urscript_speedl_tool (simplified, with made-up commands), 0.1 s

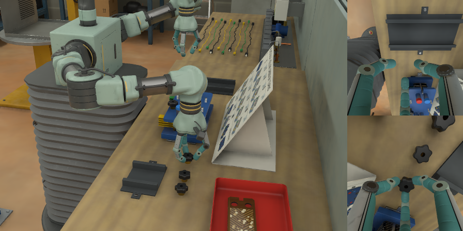R 52 649 1005, 0 100 0, -98 0 22, 29, tips 0 -21 147, 21 13 146, -20 12 146. L 53 518 1590, 0 100 0, 96 0 29, 43, tips 0 29 147, 26 -15 146, -25 -15 146. Base. Camera 692, 1 46 89, 100 -1 0

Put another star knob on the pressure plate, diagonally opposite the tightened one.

right: speedl(in_tool([-0.077, -0.011, -0.191, -0.06, -0.06, -0.71]), a=5)
right: rq_move(229)
right: set_thumb([0.000, 0.000, 0.000])
right: set_index([0.000, 0.000, 0.000])
right: set_middle([0.000, 0.000, 0.000])
left: speedl(in_tool([0.000, 0.000, 0.000, 0.00, 0.00, 0.00]), a=5)
left: rq_move(177)
left: set_thumb([0.000, 0.000, 0.000])
left: set_index([0.000, 0.000, 0.000])
left: set_middle([0.000, 0.000, 0.000])
set_base([0.000, 0.000, 0.00])
